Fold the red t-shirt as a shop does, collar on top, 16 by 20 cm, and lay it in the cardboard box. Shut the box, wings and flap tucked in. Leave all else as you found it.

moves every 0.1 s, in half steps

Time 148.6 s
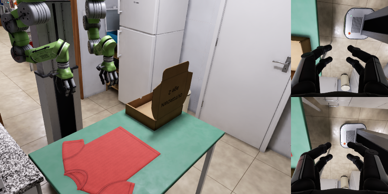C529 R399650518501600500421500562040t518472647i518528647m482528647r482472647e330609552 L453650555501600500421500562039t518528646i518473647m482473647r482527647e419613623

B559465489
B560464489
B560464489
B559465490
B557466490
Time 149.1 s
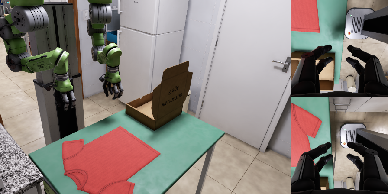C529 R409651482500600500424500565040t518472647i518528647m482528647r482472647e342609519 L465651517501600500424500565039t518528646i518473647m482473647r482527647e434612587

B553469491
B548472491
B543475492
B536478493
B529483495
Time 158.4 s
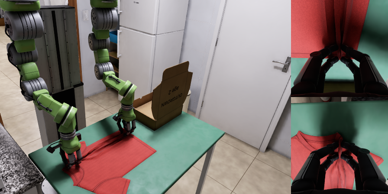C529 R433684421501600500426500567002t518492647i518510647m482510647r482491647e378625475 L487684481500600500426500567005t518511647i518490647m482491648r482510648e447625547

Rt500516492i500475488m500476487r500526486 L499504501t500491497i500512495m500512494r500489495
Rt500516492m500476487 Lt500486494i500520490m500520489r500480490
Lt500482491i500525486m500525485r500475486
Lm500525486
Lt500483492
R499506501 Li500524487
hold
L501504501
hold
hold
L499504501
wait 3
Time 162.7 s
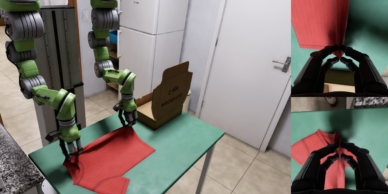C529 R435669419506600493426509567001t518493646i518509647m482510647r482492647e377622476 L490669479507600493426510567002t519509647i518491647m482492647r482509647e447622548

R504464496494500495500 L504466496494500495500
R505464494494500492500i500477488 L507466495495500493500
R507466495494500492500 L507466495495500493500
R507466495494500495500 L505466494493500493500
R507466495494500495500 L505466494493500493500
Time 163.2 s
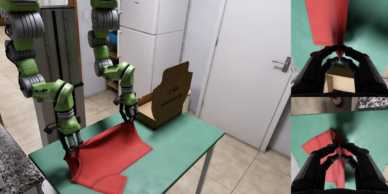C529 R437660417512598488427517566001t518493646i518509646m482510647r482492647e377621476 L492660477513598488427518566002t519509647i518491647m482492647r482509647e447621548

R505468494494500495500 L505466494494500495500
R505468494494500495500 L507468495495500493500
R508470494495500493500 L507470495495500493500
R507472495495500493500 L505472494494500495500
R505472494496500496500 L505474494496500496500
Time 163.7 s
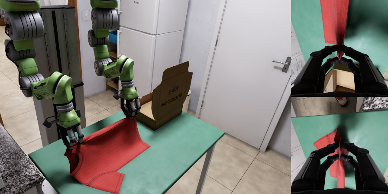C529 R439652416518597483428524565001t518493646i518509646m482510647r482492647e377620476 L494651475518597483428525565002t519509647i518491647m482492647r482509647e447620548

R505474494496500496500 L507476495496500496500
R507478495496500496500 L507478495496500496500
R506482497496500496500 L504480496496500496500
R503484497 L503482497
R501488499 L501490499500500497500
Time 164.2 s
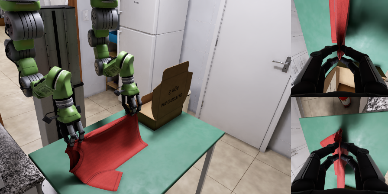C529 R441647414520596480429528565000t518493646i518509646m482510647r482492647e378619475 L496646474521596481429528564002t519509647i518491647m482492647r482509647e448619547

R500496500499500499500
L499500501499500499500
hold
R499498501
hold
hold
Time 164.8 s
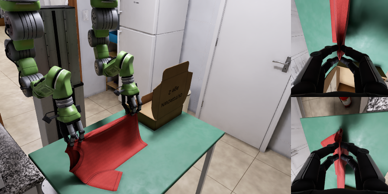C529 R441646414521596480429529564000t518493646i518509646m482510647r482492647e378619475 L496646474522596480429529564002t519509647i518491647m482492647r482509647e447619547

hold
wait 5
R500490500 L500490500499500499500
R501482499498500496500 L501480499497500497500
R501476499497500494500 L503474497497500497500
R501472499496500496500 L504474498496500496500
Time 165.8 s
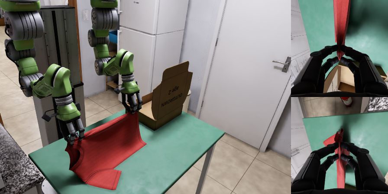C529 R442643414523595479430531564000t518493646i518509646m482510647r482492647e378619475 L496643473523595479430531564002t519509647i518491647m482492647r482509647e448618546

R503468497496500496500 L504470498497500494500
R504466496496500496500 L503466497495500493500
R504464496494500495500 L504464496494500495500
R506462497495500493500 L506464497494500495500e505498491
R506462497495500493500 L506462497495500493500e505496491
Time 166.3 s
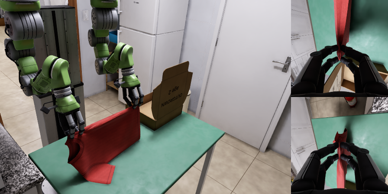C529 R443634412527593475431537563000t518493646i518509646m482509647r482492647e380617473 L498634472527593475431537562002t519509647i518491647m482492647r482509647e449617545

R505460494494500495500 L504460496495500493500e507496490
R504458496493500493500 L504458496494500495500
R504458496494500492500 L504460496494500495500
R504460496495500493500 L504460496493500493500
R506460497494500495500 L504460496494500492500
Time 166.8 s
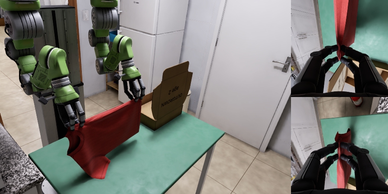C529 R445624410533590470434544561000t518493646i518509646m482509647r482492647e381615472 L499624470532590470434544560002t519509646i518491647m482492647r482509647e450615542

R506460497494500495500 L507460495495500493500
R504462496495500493500 L506462497494500495500
R504464496495500493500 L504464496494500495500
R504464496494500495500 L504466496494500495500
R503468497494500495500 L503468497497500494500
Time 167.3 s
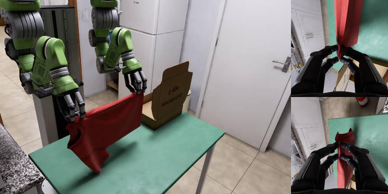C529 R447614409537586466436550558000t518493646i518509646m482509646r482492647e383612470 L501614468537586466436551558002t519509646i518491647m482492647r482509647e451612540

R503470497497500494500 L504470498497500494500
R501474499497500494500 L501474499496500496500
R501478499 L501478499496500496500
L500488500
R500496500499500499500
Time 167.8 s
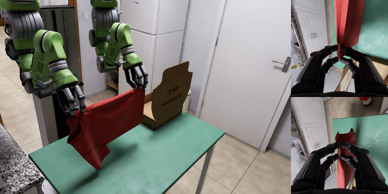C529 R447608408540584464438554557000t518493646i518509646m482509646r482492647e385611468 L502608468540584463438554557002t519509646i518491647m482492647r482509647e452611538

hold
R499498501
hold
hold
hold
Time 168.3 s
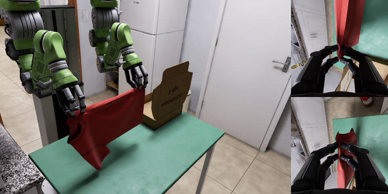C529 R448608408541584464438554557000t518493646i518509646m482509646r482492647e385611468 L502608468540584463438554557002t519508646i518491647m482492647r482509647e452611538

hold
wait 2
R492498509 L492498509
R484498515 L485498516
R480498519 L480498519
R478500521501500501500 L478498521501500501500
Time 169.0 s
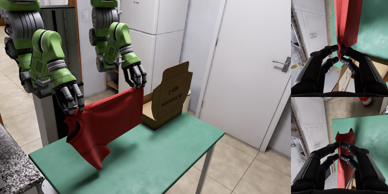C529 R445608410541584464438555557000t518493646i518509646m482509646r482492647e382611471 L500608470540584463438554557002t519509646i518491647m482492647r482509647e451611541

R478500521 L480498519
R480500519 L480498519
R481500518 L481500518
R481500518500500503500 L481500518
R481500518 L481500518
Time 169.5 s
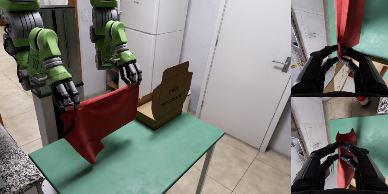C529 R440608415540585464438553557000t518493646i518509646m482509646r482492647e378611475 L494608475540584464438554557002t519509646i518491647m482492647r482509647e448610547

R481498518 L481500518501500501500
R481500518501500501500 L481500518
R482500516 L482500516
R484500515 L484500515501498501500
R484500515 L484502515
